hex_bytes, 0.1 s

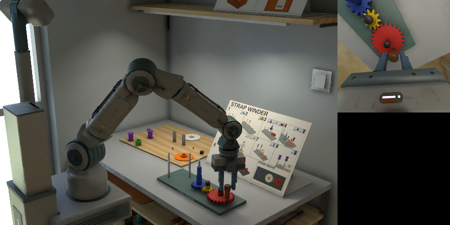R 203 714 1366, 0 100 0, 98 0 18, 33. Base. Camera 793, 0 30 95, 100 1 0

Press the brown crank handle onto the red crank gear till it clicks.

7FE7FF7B3800800800B2F800800800
